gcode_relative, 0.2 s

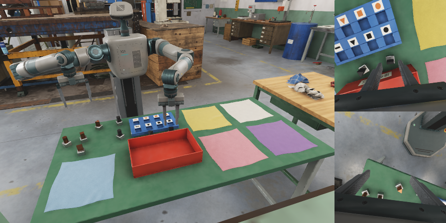R 350 -433 158, 0 0 -100, 0 100 0, 128. L 736 -25 87, 0 -1 -100, 41 91 -1, 51. Base. Camera 1463 -445 653, -76 41 -51, 49 87 -3

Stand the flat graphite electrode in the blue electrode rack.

T2 G91 G1 X0.6 Y0.2 Z-19.3 A0.4 B-0.2 C0.0 S50.6
